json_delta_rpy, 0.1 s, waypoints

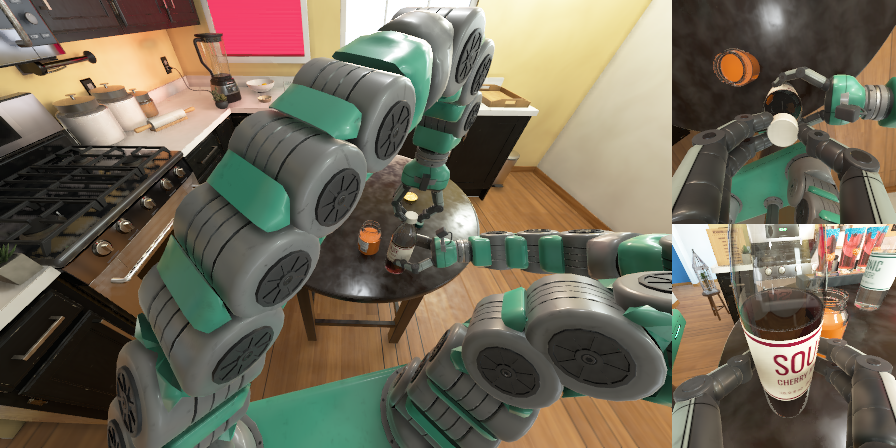R 391 -277 75, 40 86 -33, 91 -42 0, 45, tips 0 -31 144, 12 31 146, -12 33 146. L 391 -281 223, 0 0 -100, -50 -86 0, 21, tips 0 20 145, 12 -19 146, -12 -18 146. Camera 30 -17 590, 70 -14 -70, -20 -98 0

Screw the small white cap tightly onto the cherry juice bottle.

{"right": {"position": {"x": -0.1, "y": -0.2, "z": 0.7}, "grip": 0.24, "thumb": {"thumb_x": 0.0, "thumb_y": 31.0, "thumb_z": -11.0}, "index": {"index_x": 0.0, "index_y": -26.6, "index_z": -8.3}, "middle": {"middle_x": 0.0, "middle_y": -27.4, "middle_z": -8.6}}, "left": {"position": {"x": 0.4, "y": 0.2, "z": 0.6}, "rotation": {"roll": 0.0, "pitch": 0.0, "yaw": 26.5}, "grip": 0.06, "thumb": {"thumb_x": 0.0, "thumb_y": -31.7, "thumb_z": -15.5}, "index": {"index_x": 0.0, "index_y": 28.5, "index_z": -13.7}, "middle": {"middle_x": 0.0, "middle_y": 25.5, "middle_z": -12.2}}}
